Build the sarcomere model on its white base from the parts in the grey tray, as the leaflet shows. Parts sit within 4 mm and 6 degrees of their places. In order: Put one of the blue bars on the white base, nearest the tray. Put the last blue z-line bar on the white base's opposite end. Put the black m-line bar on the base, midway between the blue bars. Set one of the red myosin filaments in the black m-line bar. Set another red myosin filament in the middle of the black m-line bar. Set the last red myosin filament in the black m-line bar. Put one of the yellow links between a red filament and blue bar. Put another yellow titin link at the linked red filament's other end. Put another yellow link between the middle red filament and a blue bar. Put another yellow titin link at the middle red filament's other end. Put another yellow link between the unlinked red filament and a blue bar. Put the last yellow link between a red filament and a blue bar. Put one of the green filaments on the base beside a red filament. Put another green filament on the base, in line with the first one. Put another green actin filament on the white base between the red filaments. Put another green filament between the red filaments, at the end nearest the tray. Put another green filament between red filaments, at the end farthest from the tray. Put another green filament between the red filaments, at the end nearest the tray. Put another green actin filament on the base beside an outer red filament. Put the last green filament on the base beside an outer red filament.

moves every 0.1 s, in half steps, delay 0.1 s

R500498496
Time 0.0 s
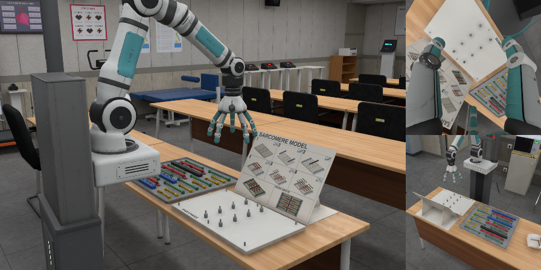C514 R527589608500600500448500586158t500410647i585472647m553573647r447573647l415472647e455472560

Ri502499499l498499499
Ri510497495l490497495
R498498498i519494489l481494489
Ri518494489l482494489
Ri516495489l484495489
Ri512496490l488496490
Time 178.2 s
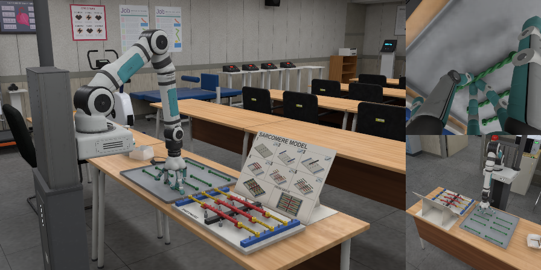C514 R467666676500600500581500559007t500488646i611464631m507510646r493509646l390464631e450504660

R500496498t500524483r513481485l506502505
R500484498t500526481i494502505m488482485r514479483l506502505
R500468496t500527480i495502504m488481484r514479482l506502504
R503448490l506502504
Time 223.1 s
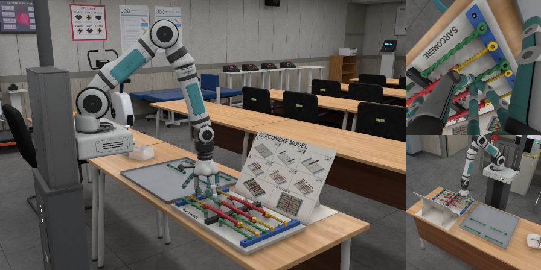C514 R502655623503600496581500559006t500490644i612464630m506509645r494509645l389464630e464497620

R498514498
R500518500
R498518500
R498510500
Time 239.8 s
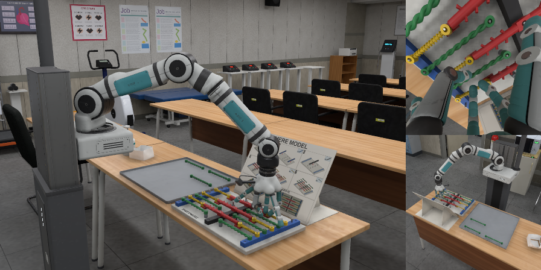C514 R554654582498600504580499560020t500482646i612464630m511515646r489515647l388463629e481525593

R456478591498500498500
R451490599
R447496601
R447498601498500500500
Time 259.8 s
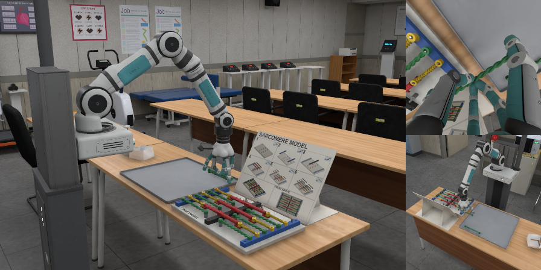C514 R521649669497600505581500559005t500489645i590471645m506509645r494509645l412471645e465506641

R549498399
R549498399
R549498399
R551498401
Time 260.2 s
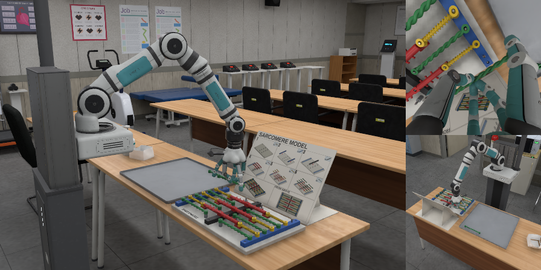C514 R532649647496600505580500559005t500489645i590471645m506509645r494509645l412471645e471508629

R551498403
R553500403
R555498404
R557498404
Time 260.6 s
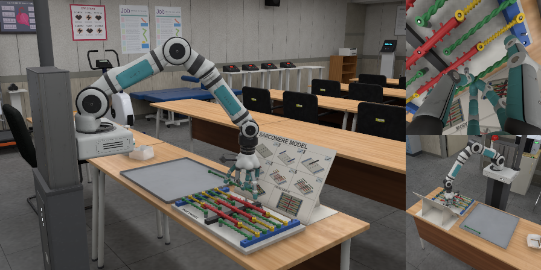C514 R544650627496600505581500559005t500489645i590471645m506509645r494509645l412471645e475512618

R559498404
R557500406
R560500408
R560500412
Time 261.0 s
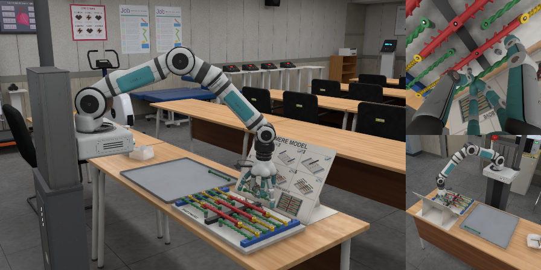C514 R557650607496600505580500559005t500489645i590471645m506509645r494509645l412471645e480520608

R553506423
R542512436
R528518457
R518520474
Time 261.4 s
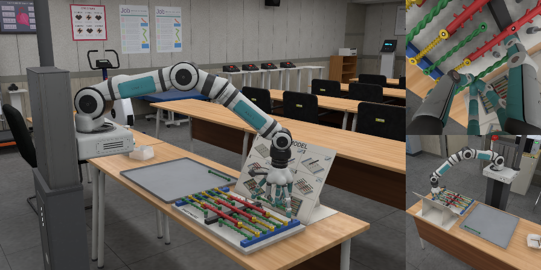C514 R568652591496600505581500559005t500489645i589471645m506509645r494509645l412471645e484533599

R507514489
hold
R498496500500502498500m487476479r512477481
hold
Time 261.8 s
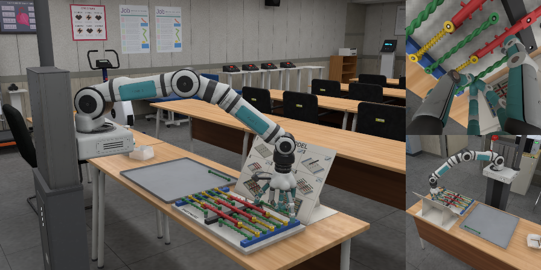C514 R569655589496600504581500559005t500489645i589471645m506509645r494509645l412471645e485538598

Ri508497495l492498496
Ri514495491l485495491
Ri515495490l484495490
Ri514495490l486495490
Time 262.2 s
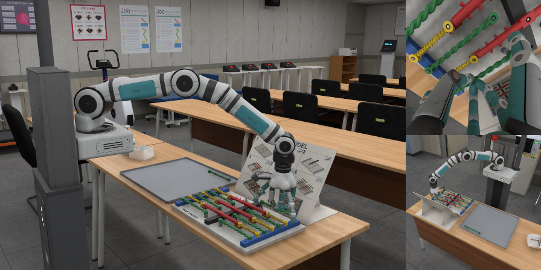C514 R570654589497600504581500559005t500489645i598468640m506509645r494509645l402468640e485538598

Ri511496491l489496490
hold
hold
hold
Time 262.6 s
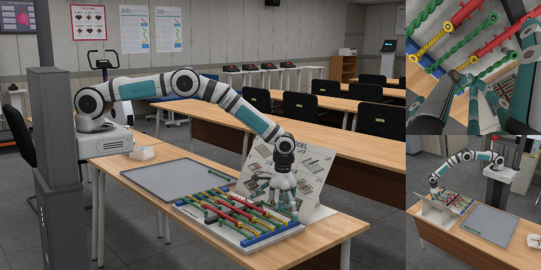C514 R570654589497600504581500559005t500489645i610464630m506509645r494509645l391464631e485538598

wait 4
R496498502
hold
hold
hold
R496500502
R494504503502502500500
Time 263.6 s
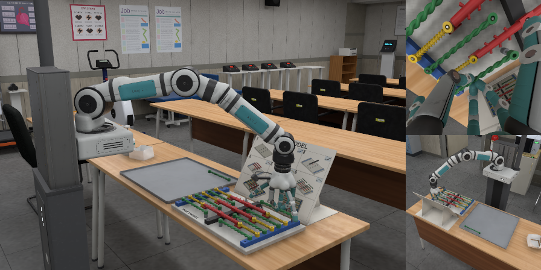C514 R569655589497600504581500559005t500489645i611463629m506509645r494509645l392464631e485538598

R494508503
R496512500
R498516500
R498518500
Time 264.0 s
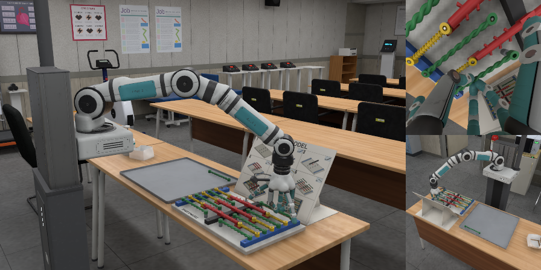C514 R569657590497600505582499558005t500489645i611463629m506509645r494509645l392464631e486539598

hold
R498502500
hold
hold
Rt500522484m490481486r509482487l498499498
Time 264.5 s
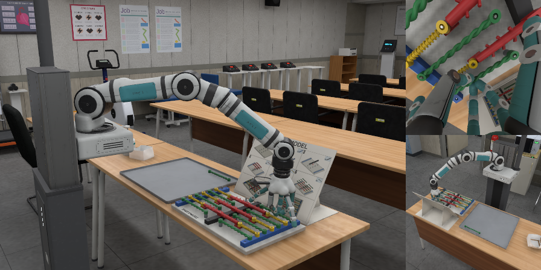C514 R569659589497600505582499558006t500489645i611463629m506509645r494509645l392464631e486541598

Rt500508495m496493496r503494496l499500499
Rt500499500m501500500r499500500l500501500
Rm501500500r499501500l499500500
Rt500500499m501501499l499500500
Rt500500499
Rt500498499m501502499r499502499l501500500
Rm501502500
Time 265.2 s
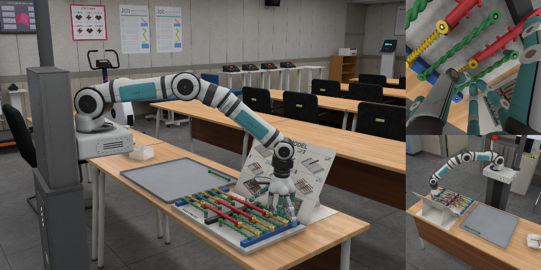C514 R569659589497600505582499558011t500486645i611463629m508511645r493511645l391465631e486541598

Rr498502500
Rt500499501m501501501l499499499
Rt500498501i501500500m502502501r498502501l499499500
Rt500498501m502502501r498502501l500500501
Rt500498501r499502501l500500501
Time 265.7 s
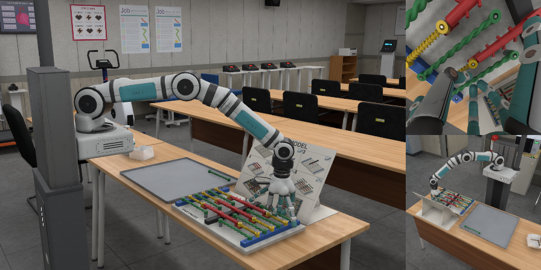C514 R569659589497600505582499558015t500484645i612463629m509513645r491513645l391464631e486541598

Rr499501501l498500499
Rt500499501
R498494502l497499498
R496482502
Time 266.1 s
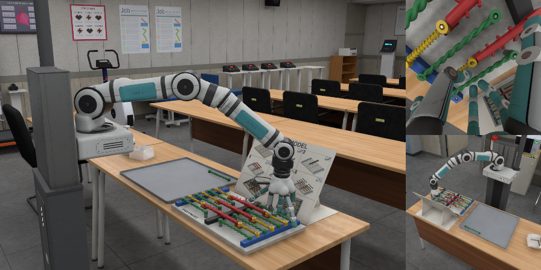C514 R569659589497600505582499558019t500482646i612463629m510514646r489515646l390464631e486541598

R493466507
R476458522
R456460544
R440472566498500498500
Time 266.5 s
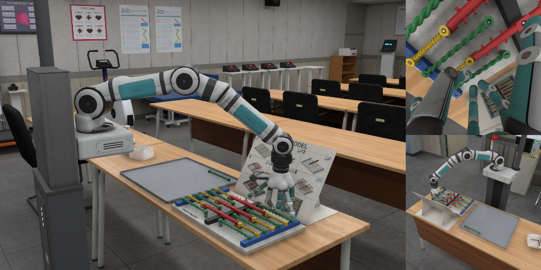C514 R567654591497600505582499558020t500482647i612463629m510514646r489515646l388463629e485534599

R429484577
R424494584498498500500t500499500
R426496585498498500500
R430498587498500500500
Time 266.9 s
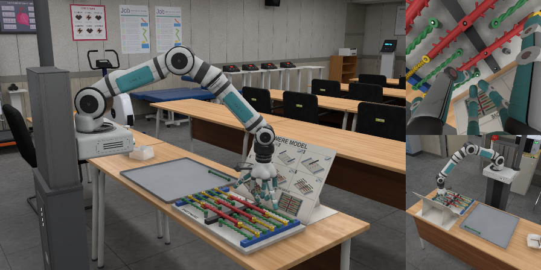C514 R553650607498600504581499558020t500482647i612463629m510514646r489515646l388463630e479518607

R432498589498500498500l499500499
R434498591
R436498592
R441498594498500500500
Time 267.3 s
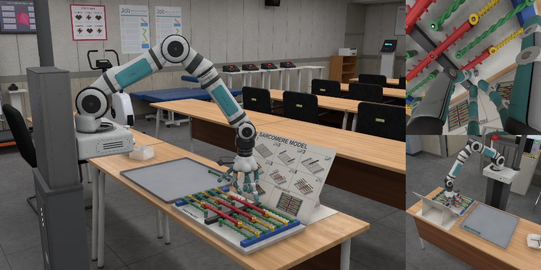C514 R538650626499600502581499558020t500481647i612463629m510514646r489515646l387463629e474509617

R445498596
R447498597
R451498599500500498500
R455498601
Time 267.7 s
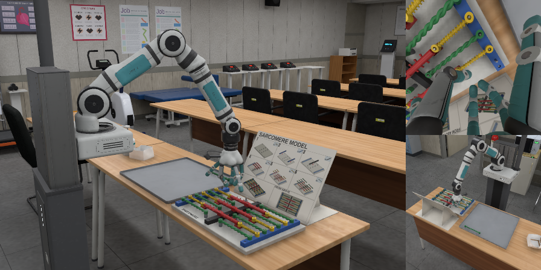C514 R526650646500600501581500558020t500481647i612463629m510514646r489515646l387463629e469505629

R460498602498498498500
R466500604
R472500605
R478498607500500500500
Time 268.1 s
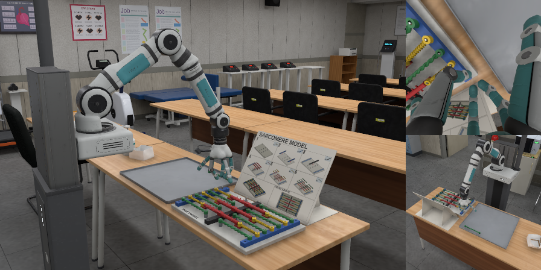C514 R517650668501600499581500559020t500481647i612463629m510514646r489515646l387463629e464504642

R482496608498500498500
R490498609
R496500609
R506502608500500500500
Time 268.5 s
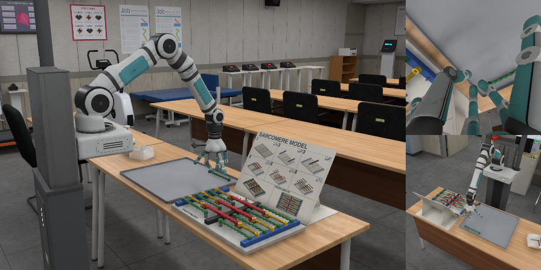C514 R513650692502600497581500559020t500481647i612463629m510514646r489515646l387463629e460509654

R514508603500500498500
R515522589500500498500
R511534573
R508540545500500500500
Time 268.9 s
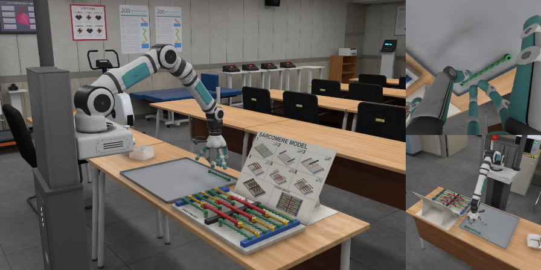C514 R515653714503600496581500559020t500481647i612463629m510514646r489515646l387463629e459521665

R504540520
R502524504
hold
R500496498
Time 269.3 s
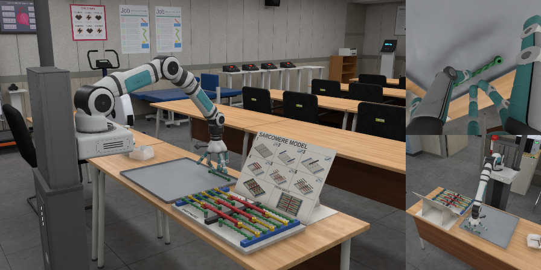C514 R516661720502600495581501559020t500481647i612463629m510514646r489515646l387463629e460531669

hold
hold
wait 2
R502498496
hold
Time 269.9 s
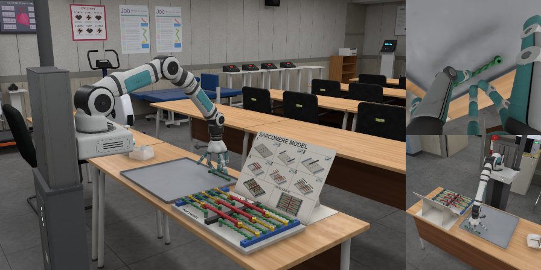C514 R516661720503600496581500559020t500481647i612463629m510514646r489515646l387463629e460531669

hold
hold
R502510496500500498500
R504524496
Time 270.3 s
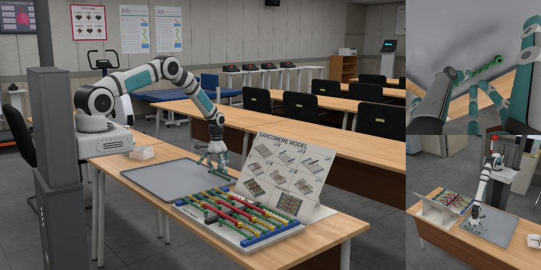C514 R517661720503600496581500559020t500481647i612463629m510514646r489515646l387463629e460531669

R502526496
R500520496
hold
hold
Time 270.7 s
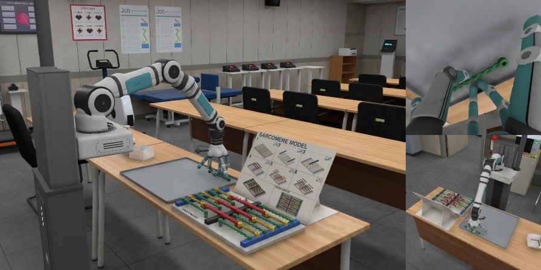C514 R517666720503600496581500559020t500481647i612463629m510514646r489515646l387463629e461534669

R500498498
hold
Rt500502500
Rt500505500m498497500r502497500
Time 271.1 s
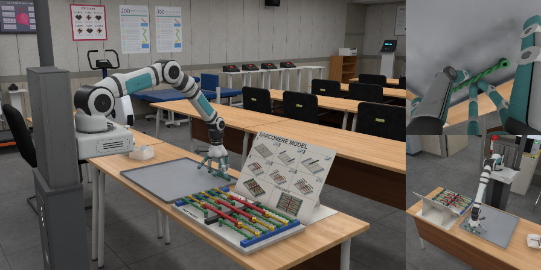C514 R517666720504600496581500559020t500481647i612463629m510514646r489515646l387463629e461535669

hold
Rt500505500r503497500
Rt500505500m498497500r503496500
Rm498497500
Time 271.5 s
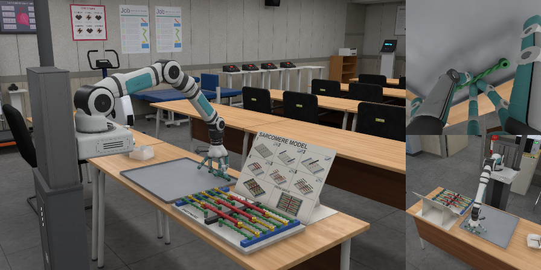C514 R517666720504600496581500559013t500486647i612463629m508512646r491512646l387463629e461535669

Rt500500499m498496500r502496500
Rt500512492i498501502m494492494r506491493l503501503
Rt500523484i494502505m489484487r512484487l506502505
Rt500527481m487483484r513482484l506502505
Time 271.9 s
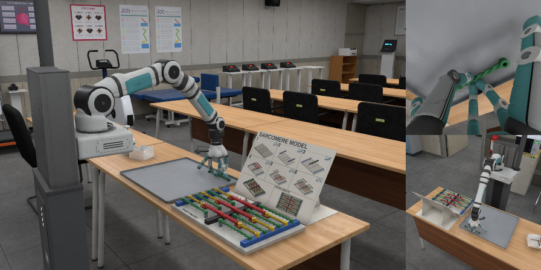C514 R517666720504600496581500559008t500488646i612464630m507510646r493509646l388463630e461535669

R500494498t500526481i494502505m488483485l506502505
R500484498t500526480i494502505m488481484r513481483l506502505
R500468496i494502505l506502505
R497450490t500527480i494502504r513480483l506502504
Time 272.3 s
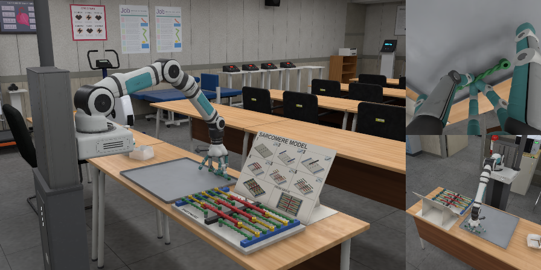C514 R517664720504600496581500559006t500489645i604466636m506510645r494510645l395466636e461534669

R494434478t500527479i494502504m487480483l506502504
R487436449i493502504r513479483l506502504
R482446421i493502504l507502504
R481466401i493502504l506502504
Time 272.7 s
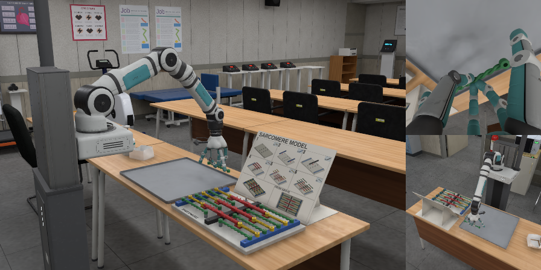C514 R515652712504600496581499559006t500490645i597468641m506509645r494510645l402468641e459522665

R484484393
R494496390i496502502l503501502
R504498391i497501501l501500500
R512498390
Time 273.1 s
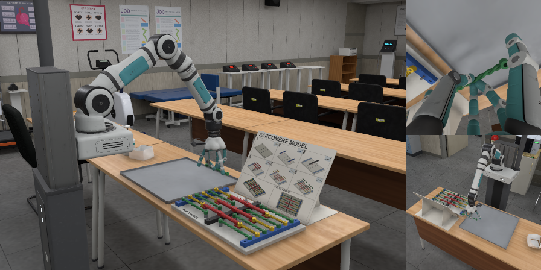C514 R514649690504600496581499559006t500490645i591471644m506509645r494510645l407470644e459509655

R518498392
R526500393r512479483l502501501
R532498394
R538500398
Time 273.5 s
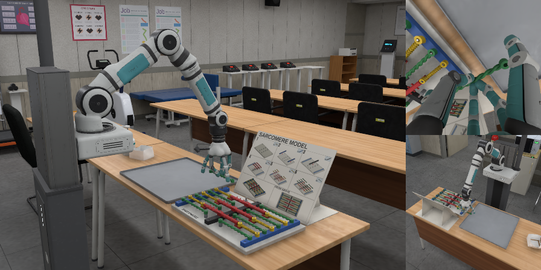C514 R519649668503600496581499559006t500490645i589471645m506510645r494509645l408470644e463504644

R543502403
R538508416
R532512431
R524518452m488479483r512479482l501500500
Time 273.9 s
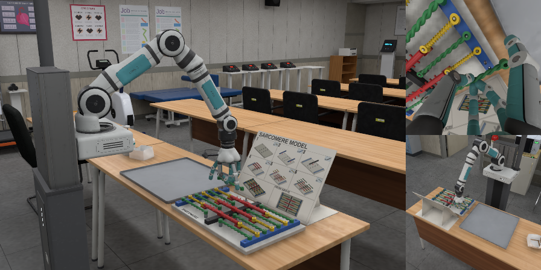C514 R527651648503600496581500559006t500490645i589471645m506510645r494509645l410471645e468505633

R513520471
R505514487
hold
hold
